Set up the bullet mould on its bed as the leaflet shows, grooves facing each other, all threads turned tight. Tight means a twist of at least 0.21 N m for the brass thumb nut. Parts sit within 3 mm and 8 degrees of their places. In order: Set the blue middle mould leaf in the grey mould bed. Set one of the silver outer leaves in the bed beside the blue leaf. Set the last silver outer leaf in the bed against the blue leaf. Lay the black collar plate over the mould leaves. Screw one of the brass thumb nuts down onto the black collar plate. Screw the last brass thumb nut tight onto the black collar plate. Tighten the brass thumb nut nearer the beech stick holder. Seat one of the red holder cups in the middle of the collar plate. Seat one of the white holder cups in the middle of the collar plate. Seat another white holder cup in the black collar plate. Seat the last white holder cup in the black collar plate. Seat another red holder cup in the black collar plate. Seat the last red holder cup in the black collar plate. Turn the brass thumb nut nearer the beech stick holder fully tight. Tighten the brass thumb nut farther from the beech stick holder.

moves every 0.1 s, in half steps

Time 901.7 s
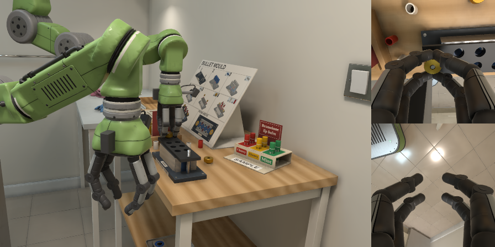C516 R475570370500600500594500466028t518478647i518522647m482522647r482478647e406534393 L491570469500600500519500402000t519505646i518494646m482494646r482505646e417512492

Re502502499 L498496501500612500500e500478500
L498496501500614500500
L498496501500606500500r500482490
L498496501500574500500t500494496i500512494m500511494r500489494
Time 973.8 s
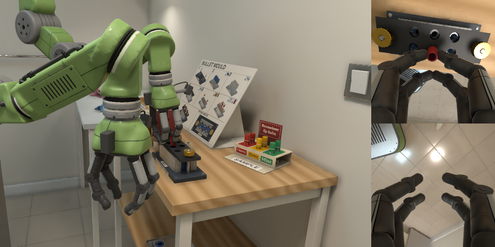C516 R475570370500600500594500466028t518478647i518522647m482522647r482478647e406534393 L490567447512599504547498412010t518511646i518485646m482494644r482505644e417519484

L498500501496500499500
hold
L498500501499500498500
L497502503
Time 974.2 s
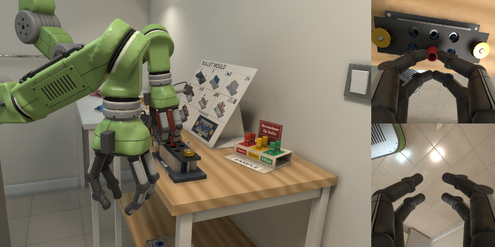C516 R475570370500600500594500466028t518478647i518522647m482522647r482478647e406534393 L491568447513599502547496412010t518511646i518485646m482494644r482505644e417520484

hold
L498502501
L498502499
L496502499
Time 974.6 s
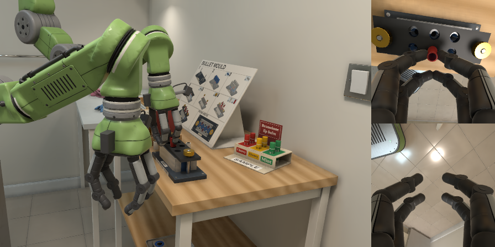C516 R475570370500600500594500466028t518478647i518522647m482522647r482478647e406534393 L490568447514599502547495412010t518511646i518485646m482494644r482505644e416520485

L496500501498500501500
L499500502496500505500
L503498505495500509500
L503498505493500511500
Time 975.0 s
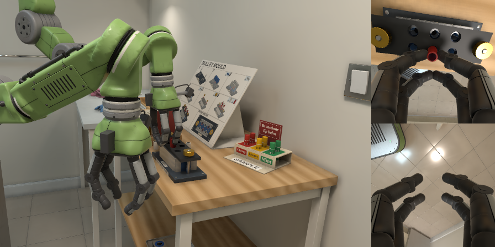C516 R475570370500600500594500466028t518478647i518522647m482522647r482478647e406534393 L490569447510600500547495412010t518511646i518485646m482494644r482505644e418520485

L503498503493500511500
hold
hold
hold
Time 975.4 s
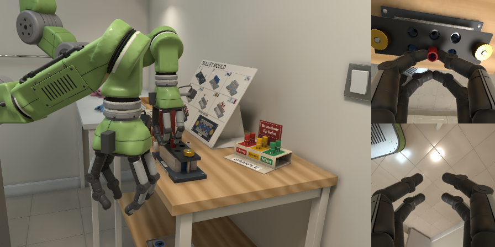C516 R475570370500600500594500466028t518478647i518522647m482522647r482478647e406534393 L491569447505600497547495412010t518511646i518485646m482494644r482505644e420519485

hold
hold
L498502501
L499504502t500491497i500514495m500509496r500491496
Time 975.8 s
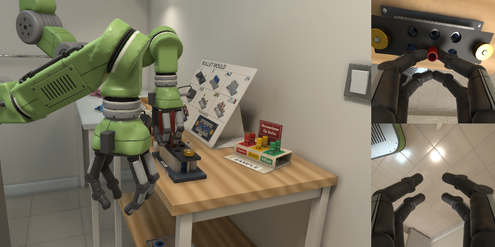C516 R475570370500600500594500466028t518478647i518522647m482522647r482478647e406534393 L491569447505600497547495412010t518511646i518485646m482494644r482505644e420519485

L499504502t500497499i500505499m500503499r500497499
Lt500501500i500499500m500499500r500501500
L498500501i500499500m500499500r500501500
Lt500502500i500498500m500498500r500502500
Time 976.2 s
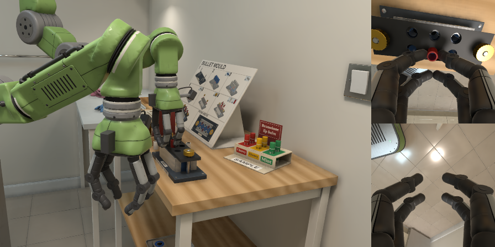C516 R475570370500600500594500466028t518478647i518522647m482522647r482478647e406534393 L491570447505600497547495412014t518513646i518483646m482493645r482507644e420519485

Lt500502500i500498500m500498500r500502500
L498496501t500505499i500495499m500493500r500507500
L498484501t500504500i500496500m500491501r500509501
L499470504500498500500t500504500i500498500m500491501r500509501
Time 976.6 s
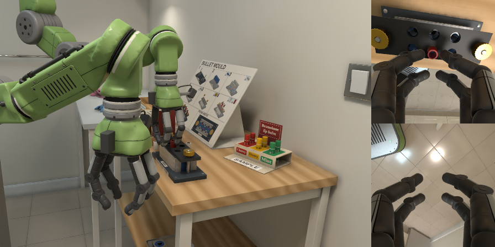C516 R475570370500600500594500466028t518478647i518522647m482522647r482478647e406534393 L491568447505600497547495412022t518518646i518480646m482486645r482514645e420519485

L498464514500484500500t500502501i500501501m500494502r500506502
L498466529500466500500r500504501
L500470544499444502500m500498501
L503472557499424502500
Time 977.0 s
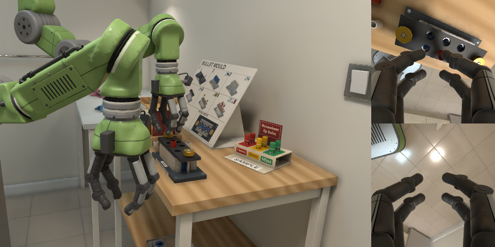C516 R475570370500600500594500466028t518478647i518522647m482522647r482478647e406534393 L491561454505600498573495432023t518519647i518481647m482481647r482519646e420517486

L503478565499412502500
L502484569501408502500
L502486569501408502500
L502486569499408502500
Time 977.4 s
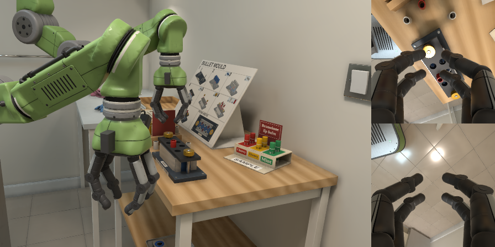C516 R475570370500600500594500466028t518478647i518522647m482522647r482478647e406534393 L492557469504600501600496493023t518519647i518481647m482481647r482519646e419518490

L504488569499408502500
L503490571499406502500e505490520
L502488569499408502500e503482519
Re500498500 L502490569500408500500e503480519
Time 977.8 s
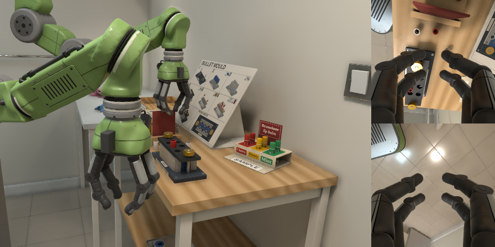C516 R475570370500600500594500466028t518478647i518522647m482522647r482478647e406534393 L493555482502600502585497552023t518519647i518481647m482481647r482519646e420516495

L501490571500406500500e505482520
Re502500501 L501490571499406502500e507482521
L504492569500408500500e509486521
L502494569500408500500e509492521
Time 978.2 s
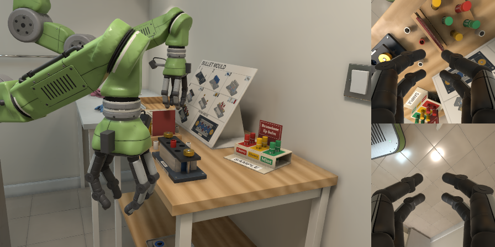C516 R475570370500600500594500466028t518478647i518522647m482522647r482478647e406534393 L494553499500600502523498597023t518519647i518481647m482481647r482519646e420513500

L502496569500408500500e509496521
L502500569500406500500e511498522
L502508569500406500500e510508524
L502516569501406498500e510516524
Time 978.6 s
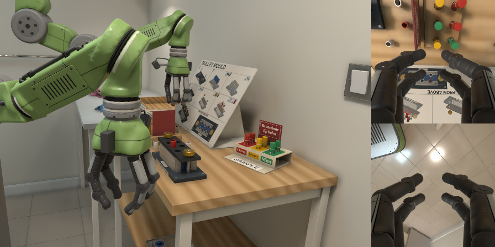C516 R475570370500600500594500466028t518478647i518522647m482522647r482478647e406534393 L495554512499600501463499593023t518519647i518481647m482481647r482519646e422513505

L504530569501408498500
L502542567501408498500
L503550565501412498500
L502554561501418498500
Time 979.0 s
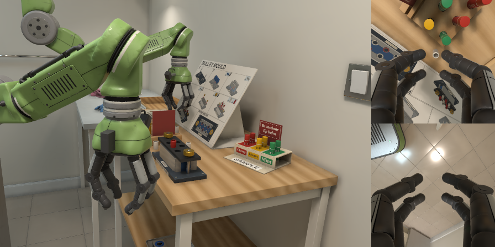C516 R475570370500600500594500466028t518478647i518522647m482522647r482478647e406534393 L497564529499600500409499541023t518519647i518481647m482481647r482519646e424520510

L500552552501430498500
L498550539501446498500
L499542520501470498500
L498530506501488498500
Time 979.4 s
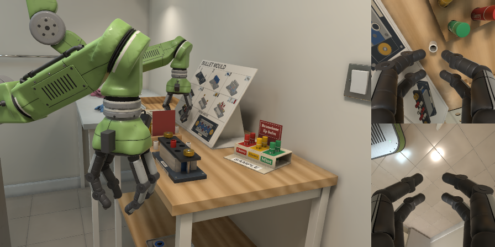C516 R475570370500600500594500466028t518478647i518522647m482522647r482478647e406534393 L497575536500600499400500509023t518519647i518481647m482481647r482519646e425525513

L498514499
hold
hold
hold
L498500499
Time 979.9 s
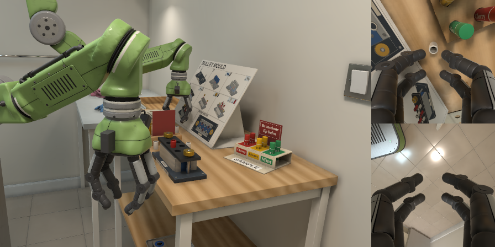C516 R475570370500600500594500466028t518478647i518522647m482522647r482478647e406534393 L497576536500600500400500509023t518519647i518481647m482481647r482519646e424526513

L498506499
L498514499
L498520501
L498522501
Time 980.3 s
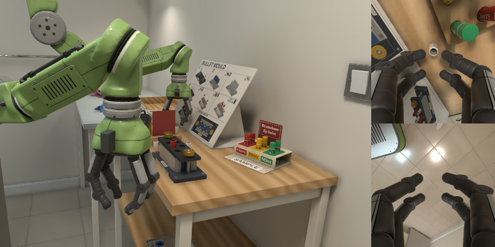C516 R475570370500600500594500466028t518478647i518522647m482522647r482478647e406534393 L497579536500600499400500509023t518519647i518481647m482481647r482519646e424526513

L498520499t500495500i500505500m500505500r500496501
L496518499
L498512499t500495500i500505500m500505500r500496500
Lt500495500i500505500m500505500r500494500
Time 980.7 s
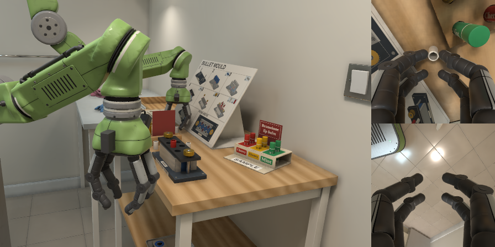C516 R475570370500600500594500466028t518478647i518522647m482522647r482478647e406534393 L497583536500600499400500509015t518515647i518484647m482485647r482516647e423527513

Lt500496499i500505498m500505498r500494498
Lt500492496i500513495m500511495r500488495
Lt500488494i500520491m500516492r500483492
L498490499i500518492m500513494r500487494
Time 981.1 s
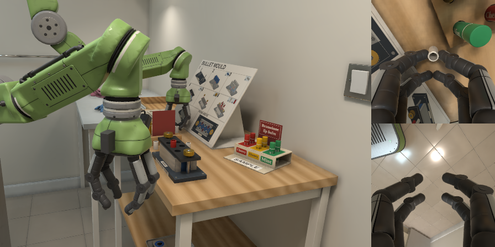C516 R475570370500600500594500466028t518478647i518522647m482522647r482478647e406534393 L497583536500600499400500509011t518513646i518487646m482494643r482506643e423527513

L497472497i500518491m500510495r500490495
L499446487500502500500t500488494i500518491m500510495
L500422471500506500500r500490495
L503406451498512501500
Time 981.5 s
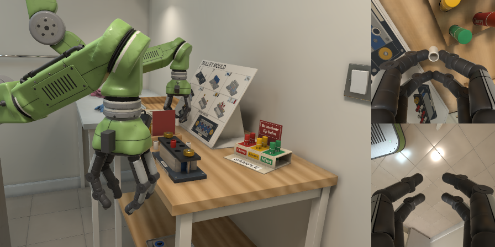C516 R475570370500600500594500466028t518478647i518522647m482522647r482478647e406534393 L497572533501600500401501511010t518513646i518487646m482494643r482506643e424525512

L505402429498518501500
Re501500498 L507412415498522501500e513444475
Re501500498 L508426411495522503500e509434474
L506448410495522503500e507444473
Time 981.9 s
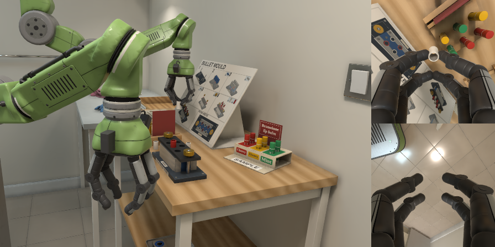C516 R475570370500600500594500466028t518478647i518522647m482522647r482478647e406534393 L499556519500600498403500523010t518513646i518487646m482494643r482506643e426514507

Re500496500 L507476415496520501500e505462474
L508502411496522501500e507484473
L510520397493526502500e515502469
L511526385493528502500e520508464
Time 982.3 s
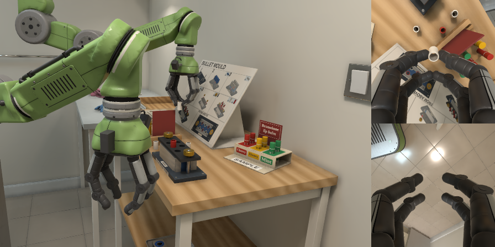C516 R475570370500600500594500466028t518478647i518522647m482522647r482478647e406534393 L500552499498600496408500539010t518513646i518487646m482494643r482506643e427510500

L510532378495530503500
L510532380495530503500
L511532385494528500500
L509532399494524500500
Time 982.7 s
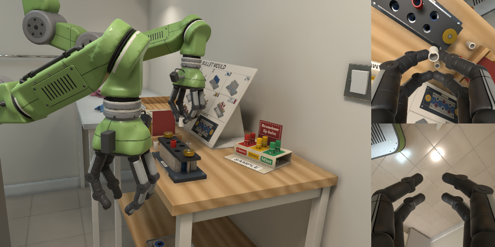C516 R475570370500600500594500466028t518478647i518522647m482522647r482478647e406534393 L503560470494600493420499560010t518513646i518487646m482494643r482506643e433511491

L506530419496520501500
L503526443496514501500
L500522469496508499500
L499516489498504499500
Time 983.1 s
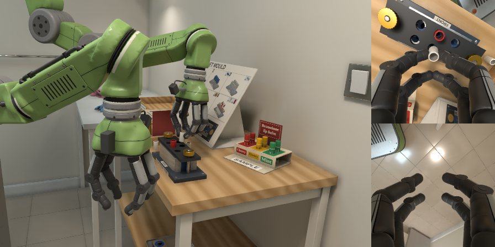C516 R475571370500600500594500466028t518478647i518522647m482522647r482478647e406534393 L504566456491599492428500569010t518513646i518487646m482494643r482506643e436512485

hold
hold
hold
hold
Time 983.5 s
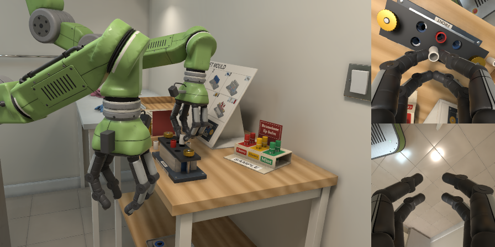C516 R475570370500600500594500466028t518478647i518522647m482522647r482478647e406534393 L504567456491599491428500569010t518513646i518487646m482494643r482506643e436512485

L499502502
L499504502
L498504501
L498502501
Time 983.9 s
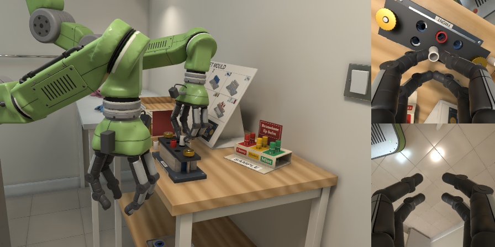C516 R475570370500600500594500466028t518478647i518522647m482522647r482478647e406534393 L505568456491599491428500569010t518513646i518487646m482494643r482506643e436513485

hold
L499500502
hold
L499500502501500498500
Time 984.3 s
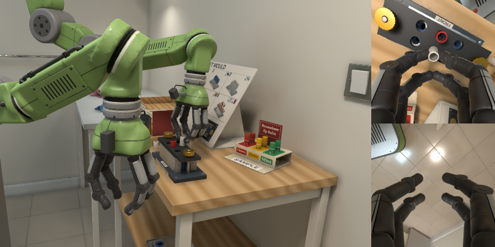C516 R475570370500600500594500466028t518478647i518522647m482522647r482478647e406534393 L505569456491599491428500569010t518513646i518487646m482494643r482506643e437513485

L498500501504500495500
L496500499506500491500
L494498498508500492500
L494498498508500492500
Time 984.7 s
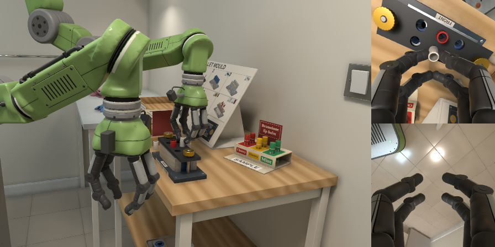C516 R475570370500600500594500466028t518478647i518522647m482522647r482478647e406534393 L505569456496600496428500569010t518513646i518487646m482494643r482506643e434514485

hold
L496500501502500499500
L498500501
hold
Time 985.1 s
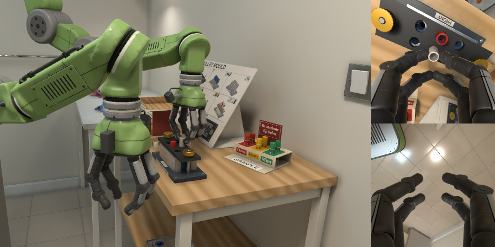C516 R475570370500600500594500466028t518478647i518522647m482522647r482478647e406534393 L504569455498600498428500569010t518513646i518487646m482494643r482506643e433515484

hold
L498500501
L498502501t500490496i500513494m500508496r500493496
L498504501t500497499i500505499m500503499r500497499
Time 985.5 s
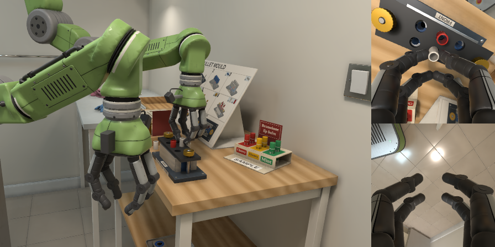C516 R475570370500600500594500466028t518478647i518522647m482522647r482478647e406534393 L504569455498600498428500569010t518513646i518487646m482494643r482506643e433515484

Lt500501500i500499500m500499500r500501500
Lt500501500i500499500r500501500
L498500501t500502500i500499500m500498500r500502500
Lt500502500i500498500m500498500r500502500
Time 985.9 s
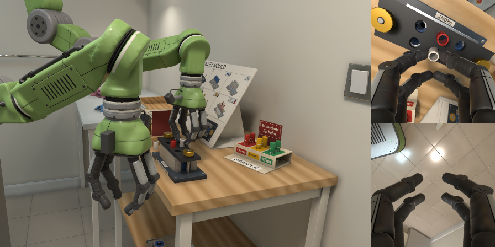C516 R475570370500600500594500466028t518478647i518522647m482522647r482478647e406534393 L504570455498600498428500569014t518515646i518485646m482492643r482508644e433515484

L498496501t500503500i500497500m500497500r500503500
L499480502m500496500r500503500
L498468506500506500500m500493502r500507502
L500466515500520500500t500501500i500498500m500492502r500508502
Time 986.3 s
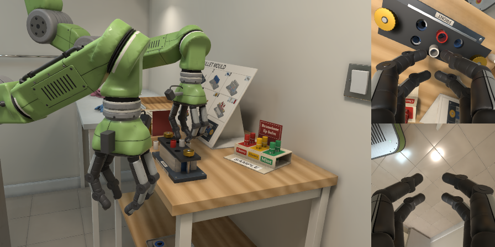C516 R475570370500600500594500466028t518478647i518522647m482522647r482478647e406534393 L504566456498600498429500571020t518518646i518482646m482488644r482511644e433514484

L504472524501536498500t500502500i500497500m500492502r500509502
L508488538501558498500t500504500i500496500m500493501r500507501
L509506550502576501500m500495501r500505501
L511516559502588499500
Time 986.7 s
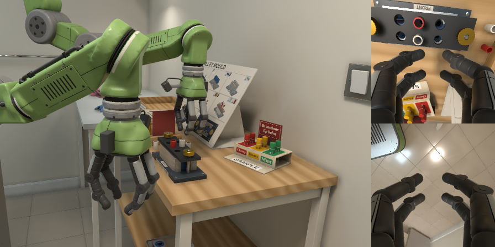C516 R475570370500600500594500466028t518478647i518522647m482522647r482478647e406534393 L506564463498600499463500593027t518521646i518479646m482480646r482520646e434511487

L513520559501592498500m500498501r500502501
L511522559501592498500
L510524555501586498500
L508526546501572498500
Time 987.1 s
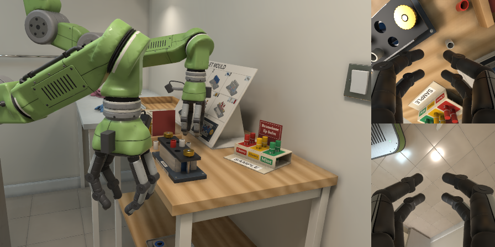C516 R475570370500600500594500466028t518478647i518522647m482522647r482478647e406534393 L509569476499600500529500596028t518522646i518478646m482478647r482522647e434511491

L506526537501558498500
L504528524501538498500
L501526513500520500500
L499514504
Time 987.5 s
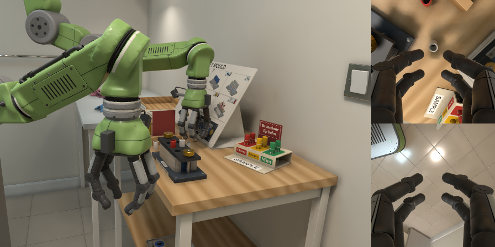C516 R475570370500600500594500466028t518478647i518522647m482522647r482478647e406534393 L511575481500600500557500582028t518522646i518478646m482478647r482522647e434512494

hold
hold
hold
hold
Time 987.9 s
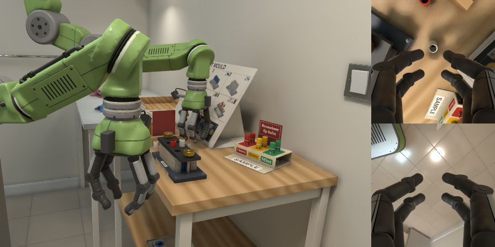C516 R475570370500600500594500466028t518478647i518522647m482522647r482478647e406534393 L511576481500600500557500582028t518522646i518478646m482478647r482522647e434513494

L498510501
L495520503
L495524503
L496522501t500498500i500502500m500503500r500497500
